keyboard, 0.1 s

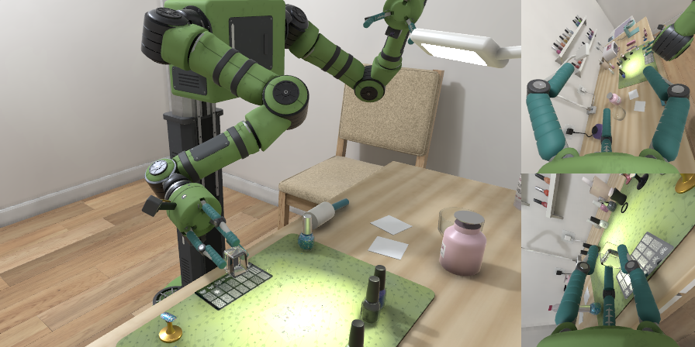R -48 366 575, 59 21 -78, -75 49 -44, 35. L 276 41 941, -42 16 -89, -87 20 45, 102. Camera 433, 0 38 93, 100 1 0

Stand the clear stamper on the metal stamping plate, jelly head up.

R> r1 i2 j1 x6
